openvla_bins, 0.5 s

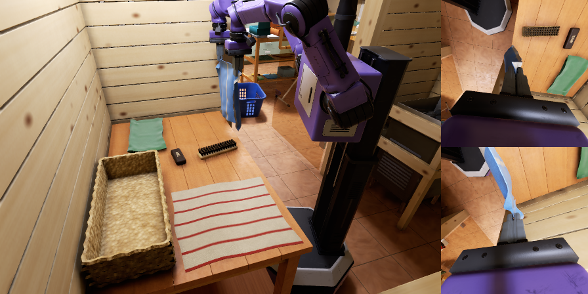R -3 -428 1230, 1 84 54, -99 7 -10, 3. L 69 -300 1031, 1 84 54, -96 16 -24, 6. Base. Camera 1418, 0 -84 -54

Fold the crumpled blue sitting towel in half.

128 128 128 128 128 128 16 128 128 128 128 128 128 0 128 128 128
